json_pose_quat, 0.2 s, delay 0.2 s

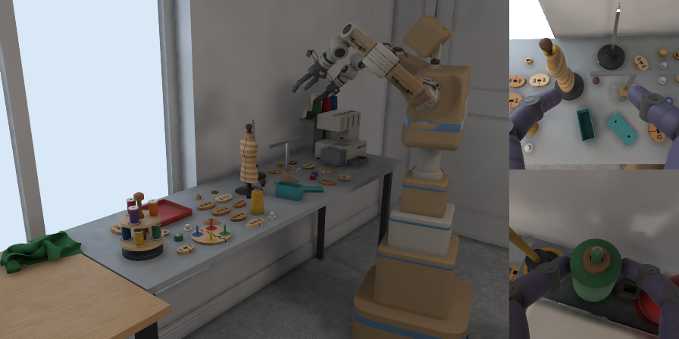R 637 -324 305, 71 0 -71, 0 -100 0, 39, tips 0 -27 146, 0 29 146. L 488 336 463, 69 -16 -71, -23 -97 0, 60, tips 0 39 146, 0 -38 146. Base. Camera -198 2149 721, 42 -86 -30, -90 -44 0
{"right": {"position": [0.637, -0.324, 0.305], "rotation": [0.001, 0.923, -0.002, 0.384], "gripper": 0.039, "thumb": [0.000, -0.027, 0.146], "index": [0.000, 0.029, 0.146]}, "left": {"position": [0.488, 0.336, 0.463], "rotation": [0.044, 0.918, -0.107, 0.379], "gripper": 0.060, "thumb": [0.000, 0.039, 0.146], "index": [0.000, -0.038, 0.146]}, "base": [0.000, 0.000, 0.000]}

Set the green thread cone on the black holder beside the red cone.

{"right": {"position": [0.637, -0.324, 0.301], "rotation": [0.002, 0.925, -0.001, 0.381], "gripper": 0.054, "thumb": [0.000, -0.036, 0.146], "index": [0.000, 0.036, 0.146]}, "left": {"position": [0.501, 0.385, 0.393], "rotation": [0.016, 0.922, -0.044, 0.383], "gripper": 0.064, "thumb": [0.000, 0.041, 0.146], "index": [0.000, -0.040, 0.146]}}
